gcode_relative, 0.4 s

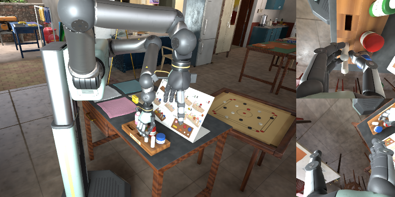R 410 -436 1219, 0 0 -100, 0 100 0, 126, tips 0 -75 145, 23 74 147, 0 74 147, -23 74 147. L 347 -137 891, 0 -1 -100, 85 52 -1, 16, tips 0 16 145, 23 -10 145, 0 -18 147, -23 -11 145. Base. Camera 230 -1044 1565, 11 89 -45, 99 -11 4

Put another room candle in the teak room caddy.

T2 G91 G1 X0.0 Y0.0 Z0.0 A0.0 B0.0 C0.0 S21.9
T2 M100 (thumb) 0.0 10.7 3.0
T2 M100 (index) 0.0 -3.7 0.1
T2 M100 (middle) 0.0 -16.4 4.9
T2 M100 (ring) 0.0 -2.9 -0.6
